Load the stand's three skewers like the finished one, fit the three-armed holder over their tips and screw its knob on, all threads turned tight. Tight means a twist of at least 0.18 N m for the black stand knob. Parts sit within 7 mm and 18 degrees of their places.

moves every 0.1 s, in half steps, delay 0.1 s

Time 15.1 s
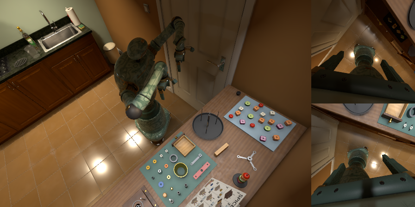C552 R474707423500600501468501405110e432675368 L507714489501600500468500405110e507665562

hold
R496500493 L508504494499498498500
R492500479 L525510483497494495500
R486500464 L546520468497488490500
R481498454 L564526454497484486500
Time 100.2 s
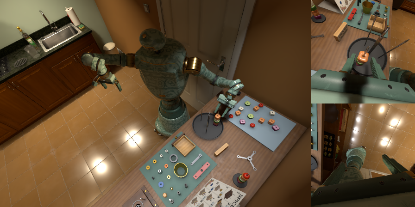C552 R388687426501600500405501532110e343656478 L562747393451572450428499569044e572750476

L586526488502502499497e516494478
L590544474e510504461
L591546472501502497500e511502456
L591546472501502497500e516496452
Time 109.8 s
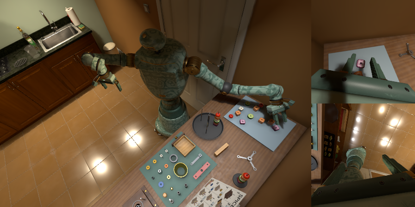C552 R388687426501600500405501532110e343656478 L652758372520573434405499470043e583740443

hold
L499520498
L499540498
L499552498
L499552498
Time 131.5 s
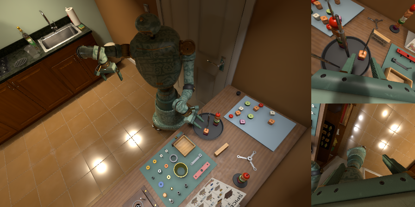C552 R391678439501600500401501515110e338645484 L529750378564569467454501411045e517746457

L522388522496484493500
L549402527500482496500e457470473
L572418531501480497500e470472472
L591440534500480500500e495480476
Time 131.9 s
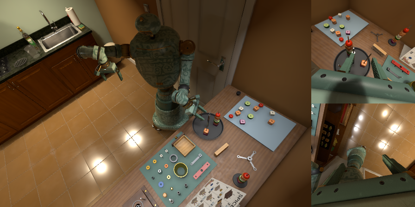C552 R391677439501600500401501515110e338645484 L535729383570567474464501407051e507741451

L604458537500482500500e514488479
L609478539501482502500
L609494539501484502500
L608508541501486502500
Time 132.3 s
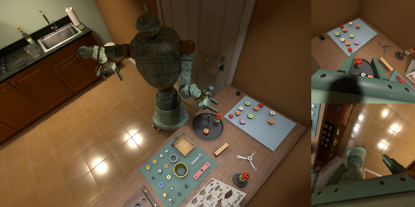C552 R391677439501600500401501515110e338645484 L556722390571568483476501403051e508738447

L608520544502486504500
L603532544500488504500e567520522
L600538543499488503500
L594546544501490502500
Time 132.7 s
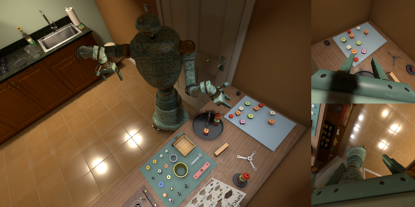C552 R391677438501600500401501515110e338645484 L578727399571570490485501401051e520741449

L591552546501490502500
L587558548501492502500
L584560547498492501500e559524560
L583564548500494500500e558522567
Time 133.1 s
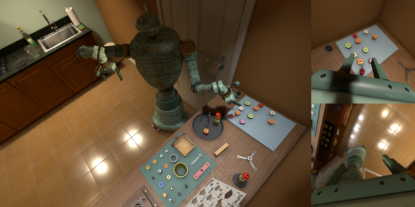C552 R391677439501600500401501515110e338645484 L597739408570571496492502400051e532746458

L578568548501494502500e552516568
L573572546501494502500e546512569
L569574548498494501500e544510570
L566572545498494501500e539506568
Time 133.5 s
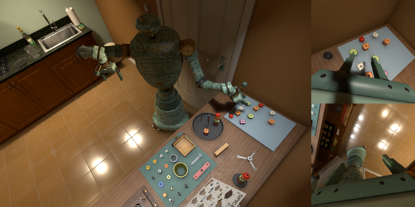C552 R391677439501600500401501515110e338645484 L613753419570572499497502400051e544749472

L560568544500496500500e535502561
L546554533500498500500e525500545
L530540523500498500500e518500531
L514518511
